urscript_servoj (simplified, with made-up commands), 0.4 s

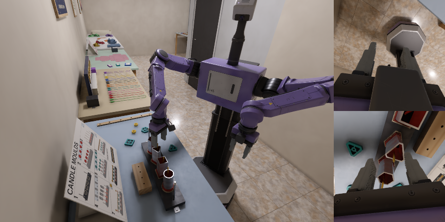R joints 113 17 52 79 98 79 -67, 567 -92 155, 0 0 -100, 100 5 0, 58. L joints 146 54 31 128 -48 -79 70, 400 240 186, 0 0 -100, -10 -99 0, 51. Torso joints 768. Base. Camera 1024 341 718, -65 -55 -52, -66 75 3
right: servoj([1.9806, 0.2999, 0.9111, 1.3794, 1.7070, 1.3792, -1.1747])
right: rq_move(99)
left: servoj([2.5493, 0.9490, 0.5435, 2.2315, -0.8435, -1.3705, 1.2166])
left: rq_move(115)
set_torso([0.768])
set_base([0.000, 0.000, 0.0000])

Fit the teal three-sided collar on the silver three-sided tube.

right: servoj([2.0674, 0.4089, 0.8993, 1.6743, 1.6588, 1.3148, -0.9497])
right: rq_move(75)
set_base([0.000, 0.000, 0.0005])
